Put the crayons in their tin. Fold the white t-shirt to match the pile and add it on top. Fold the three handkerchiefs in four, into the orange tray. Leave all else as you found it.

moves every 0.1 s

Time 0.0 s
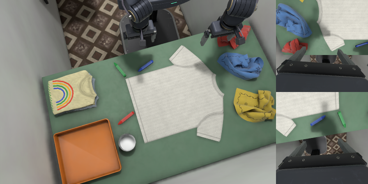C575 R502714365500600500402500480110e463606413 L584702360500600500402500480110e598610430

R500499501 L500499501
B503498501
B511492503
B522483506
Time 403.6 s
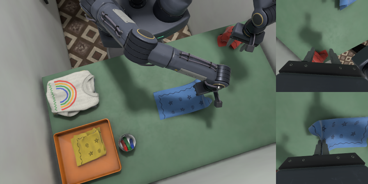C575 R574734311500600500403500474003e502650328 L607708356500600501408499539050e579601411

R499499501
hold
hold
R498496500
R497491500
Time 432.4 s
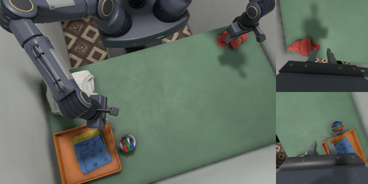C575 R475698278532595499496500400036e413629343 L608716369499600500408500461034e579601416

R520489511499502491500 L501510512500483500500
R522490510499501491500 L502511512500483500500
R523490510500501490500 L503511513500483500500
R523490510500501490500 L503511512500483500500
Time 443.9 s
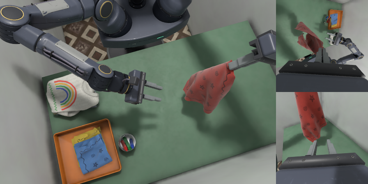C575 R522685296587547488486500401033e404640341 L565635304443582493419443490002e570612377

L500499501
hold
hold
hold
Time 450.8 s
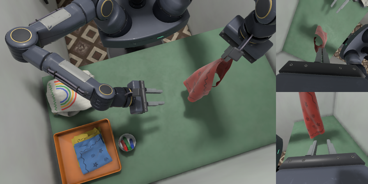C575 R523688294587548511513500401033e407653331 L566643315497600499434498575002e558603390

R501501500500497500500 L501500504497515497500
R501500500500497500500 L502500505497515497500
R501500501500497501500 L501499505497516497500
R502500500500497501500 L501499505497516497500e500497508
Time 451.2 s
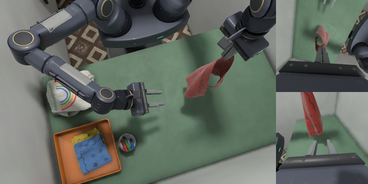C575 R524688294586548516518500402033e408654329 L566643316500600495453504588002e560601395

R502501500500497500500 L501499505498515498500
R501501501499497500500 L501499504499515498500
R501500501499497500500 L501499504499516498500
R502500501500497500500 L502499504499515499500
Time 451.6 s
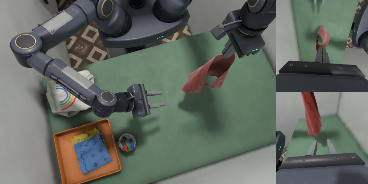C575 R524689293585548519522500402033e410656328 L567643317502600493476507597002e561600398

R502500502500497500500 L501500503500515499500
R501500501500497501500 L501500503501516499500
R501500501500497501500 L501499503501516500500
R502501502500497500500 L502499503501516500500
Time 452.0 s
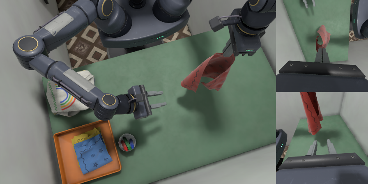C575 R525690294584549523527500404033e412657326 L567643318501600494500506600002e562600398

R502501502500497500500 L502499503501515500500
R501500501500497500500 L501499503501515500500
R501500501500497500500 L501500503501516499500
R501501502500496500500 L501500503501516499500
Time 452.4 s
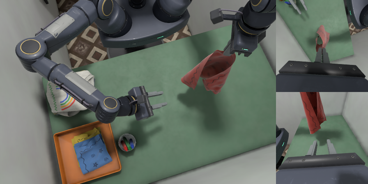C575 R525690294583549528531500405033e413658324 L567643319501600496524504597002e564601398

R502501502499496500500 L501499503501516500500
R502500502499497501500 L501499503501515500500
R501500501500497501500 L501500503501516500500
R501501501500497500500 L501500503501516500500
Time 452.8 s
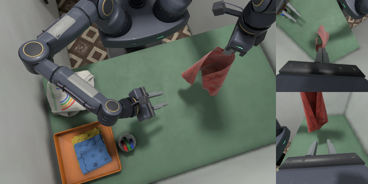C575 R525691294581550532536500407033e415659323 L568643319500600497547503588002e565601398

R502501502500497500500 L501499503501515499500
R502500501500497500500 L501499503501515499500
R501500501500497500500 L501499503501515500500
R501501501500498501500 L501500502501512500500
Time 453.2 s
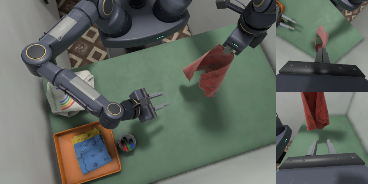C575 R526691294579550535540500409033e417661321 L568643320500600499565501576002e566601397

R501500502500498501500 L501500502501510500500e497500497
R501500502499498500500 L501499502501509500500
L500499502500506500500
L500500502500503500500
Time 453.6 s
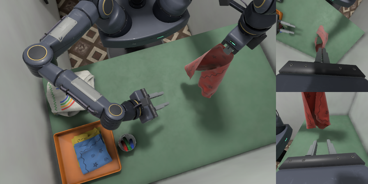C575 R526692294578550537542500409033e418661321 L568643320500600500574500568002e566601397

hold
hold
hold
hold
hold
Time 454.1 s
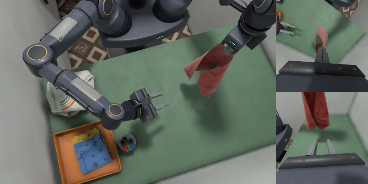C575 R526692294578550537542500409033e418661321 L568643320500600500574500567002e566601397

hold
hold
L500499502500501500500
hold
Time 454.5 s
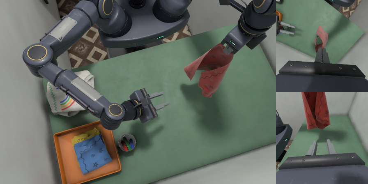C575 R526692294578550537542500409033e418661321 L568643320500600500574500567002e566601397

hold
hold
hold
hold
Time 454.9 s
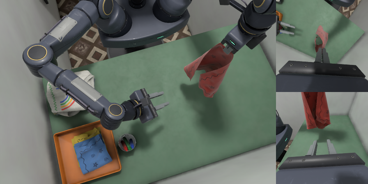C575 R526692294578550537542500409033e418661321 L568643320500600500574500567002e566601397

hold
hold
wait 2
R502499503501498500500
R505500505501496500500
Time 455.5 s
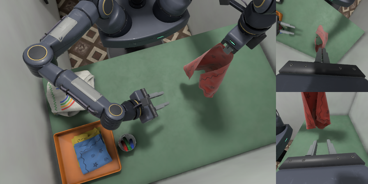C575 R527691294578550538543500410033e419661320 L568643320500600500574500567002e566601397

R509502508501494499500
R512502510501492498500
R515502513501490498500
R517503514501489498500
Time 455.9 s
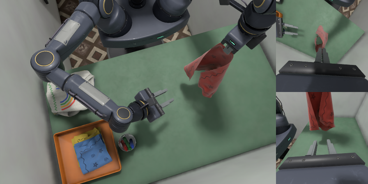C575 R531693298574547548554501416033e425664317 L568643320500600500574500567002e566601397

R518503515501489498500e523515488
R518503515501489498500
R517503515501489498500
R517504515502490498500
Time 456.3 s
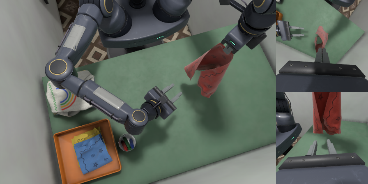C575 R539694305566544561568500426033e435670312 L568643320500600500574500567002e566601397

R516504516502492498500
R515504517501493498500
R515504518501495499500 L500499501
R514504518501497499500
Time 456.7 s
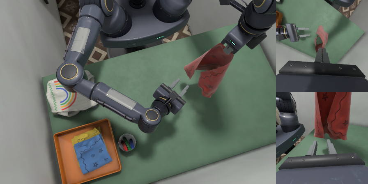C575 R546697312560541569575500434033e442673310 L568643320500600500574500567002e566601397

R514504518501497498500
R513505517501497499500
R512505517501497499500 L500500501
R510503515501498499500
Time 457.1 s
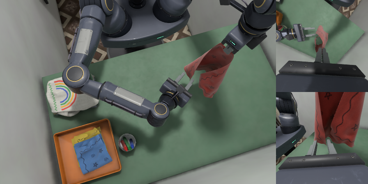C575 R552699319557539572578500438033e447675309 L568643320500600500574500567002e566601397

R508502511501499499500
R504501507
hold
R500500501
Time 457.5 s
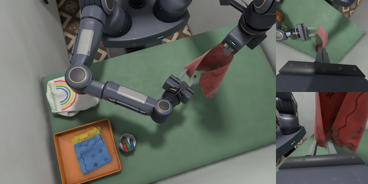C575 R554700322557537573579500438033e448676309 L568643320500600500574500567002e566601397

hold
hold
hold
hold
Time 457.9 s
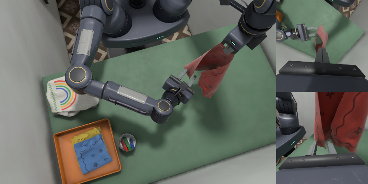C575 R554700322557537573579500438033e448676309 L568643320500600500574500567002e566601397

hold
hold
hold
hold
